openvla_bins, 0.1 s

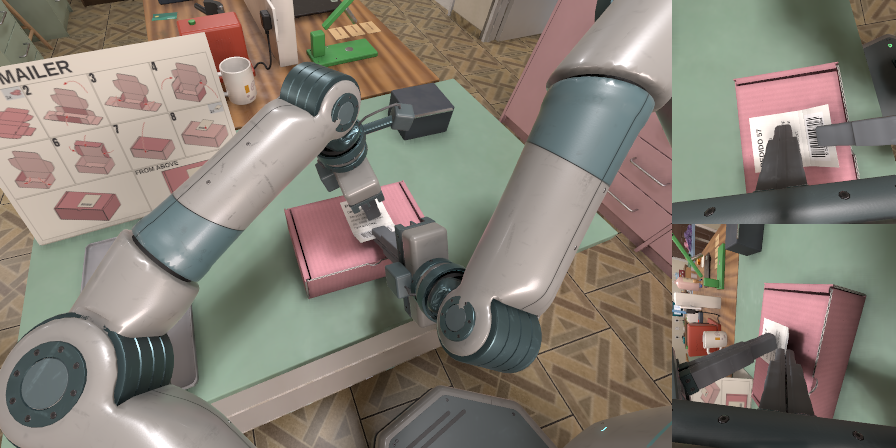R 76 19 547, -26 -31 92, 18 92 35, 0. L 64 -23 582, 31 43 85, 30 80 -52, 0. Base. Camera 552, 0 -58 -82

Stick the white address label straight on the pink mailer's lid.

130 131 121 128 128 128 30 128 128 128 128 128 128 0 128 128 128
